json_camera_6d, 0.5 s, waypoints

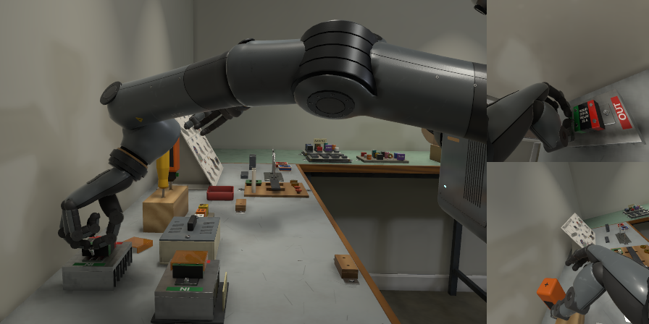R -124 -97 1088, -82 55 14, 6 -15 99, 80, tips 16 -1 124, 28 95 125, 6 95 125, -17 95 121. L -246 142 706, 3 100 1, 92 -3 38, 0, tips 17 -36 108, 25 -54 109, 6 -44 69, -13 -41 61. Base. Camera 1160, 1 -99 -15
{"right": {"position": [-0.124, -0.097, 1.088], "rotation": [-0.566, -0.819, -0.090, 0.064, -0.152, 0.986], "gripper": 0.080, "thumb": [0.016, -0.001, 0.124], "index": [0.028, 0.095, 0.125], "middle": [0.006, 0.095, 0.125], "ring": [-0.017, 0.095, 0.121]}, "left": {"position": [-0.246, 0.142, 0.706], "rotation": [-0.379, -0.003, 0.925, 0.925, -0.033, 0.379], "gripper": 0.000, "thumb": [0.017, -0.036, 0.108], "index": [0.025, -0.054, 0.109], "middle": [0.006, -0.044, 0.069], "ring": [-0.013, -0.041, 0.061]}, "base": [0.000, 0.000, 0.000]}

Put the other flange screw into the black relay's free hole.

{"right": {"position": [-0.124, -0.098, 1.088], "rotation": [-0.566, -0.819, -0.090, 0.064, -0.152, 0.986], "gripper": 0.080, "thumb": [0.017, -0.001, 0.124], "index": [0.028, 0.094, 0.125], "middle": [0.006, 0.096, 0.125], "ring": [-0.017, 0.095, 0.121]}, "left": {"position": [-0.246, 0.145, 0.707], "rotation": [-0.382, -0.001, 0.924, 0.924, -0.013, 0.382], "gripper": 0.000, "thumb": [0.017, -0.039, 0.107], "index": [0.025, -0.052, 0.108], "middle": [0.006, -0.044, 0.070], "ring": [-0.013, -0.041, 0.062]}, "base": [0.000, 0.000, 0.000]}
